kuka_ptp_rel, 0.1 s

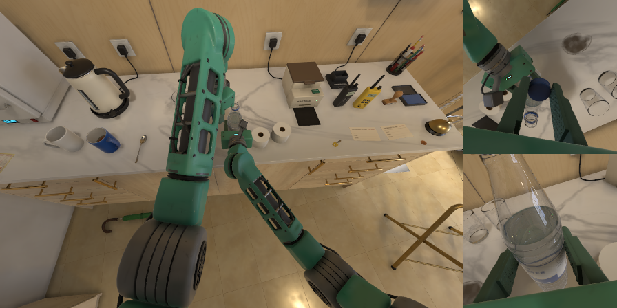R joints -14 -9 28 83 117 53 36, 640 -205 104, 89 -33 -31, -34 -94 0, 58. L joints -31 64 13 35 122 143 86, 586 -115 234, 5 0 -100, 93 36 4, 30. Torso joints 363. Base. Camera 257 -25 655, 41 -18 -90, -40 -92 0

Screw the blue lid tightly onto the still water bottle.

R: PTP_REL {A1 -2.05, A2 -0.97, A3 0.03, A4 0.98, A5 -2.08, A6 1.91, A7 1.02}
R: GRIP(53.2)
L: PTP_REL {A1 -0.42, A2 1.82, A3 -1.68, A4 -0.84, A5 0.45, A6 -0.35, A7 3.14}
L: GRIP(0.0)
